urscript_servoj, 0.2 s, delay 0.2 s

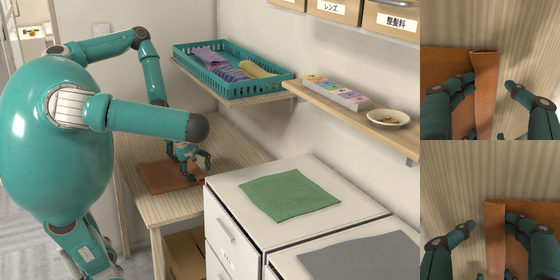R joints 78 38 -91 108 46 -71 -82, 443 -56 35, 40 3 -92, -92 1 -40, 51, tips 0 -34 146, 12 33 147, -12 33 147. L joints 104 36 -125 112 -132 46 121, 442 98 35, 39 -3 -92, 92 1 39, 51, tips 0 35 145, 12 -33 147, -12 -33 147. Torso joints 485. Base. Camera -68 -1414 868, 34 83 -43, 92 -39 -3
servoj([1.3599, 0.6661, -1.5904, 1.8902, 0.7971, -1.2391, -1.4288]) # right
rq_move(153) # right
set_thumb([0.000, -0.034, 0.146]) # right
set_index([0.012, 0.033, 0.147]) # right
set_middle([-0.012, 0.033, 0.147]) # right
servoj([1.8165, 0.6291, -2.1864, 1.9482, -2.2997, 0.7980, 2.1103]) # left
rq_move(152) # left
set_thumb([0.000, 0.035, 0.145]) # left
set_index([0.012, -0.033, 0.147]) # left
set_middle([-0.012, -0.033, 0.147]) # left
set_torso([0.485])
set_base([0.000, 0.000, 0.0000])

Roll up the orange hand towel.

servoj([1.3763, 0.6675, -1.5725, 1.8527, 0.9073, -1.2226, -1.4965]) # right
rq_move(148) # right
set_thumb([0.000, -0.036, 0.146]) # right
set_index([0.012, 0.035, 0.147]) # right
set_middle([-0.012, 0.034, 0.147]) # right
servoj([1.8448, 0.6289, -2.1948, 1.9081, -2.1413, 0.7255, 1.9851]) # left
rq_move(148) # left
set_index([0.012, -0.034, 0.147]) # left
set_middle([-0.012, -0.035, 0.147]) # left
